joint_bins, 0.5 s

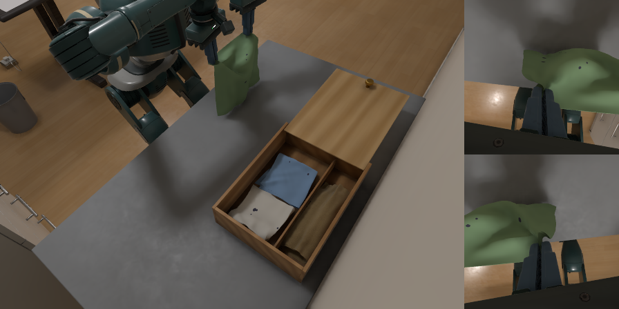R joints 121 28 -91 114 -58 87 82, 326 -45 212, -1 7 -100, 8 -99 -7, 3. L joints 118 42 -87 120 -60 94 78, 327 119 213, -1 -7 -100, -6 -100 7, 3. Torso joints 260. Base. Camera 841 -560 739, -40 43 -80, 79 62 -6

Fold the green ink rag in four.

117 126 120 113 115 127 113 10 117 125 121 114 112 126 114 12 128 128 128 128
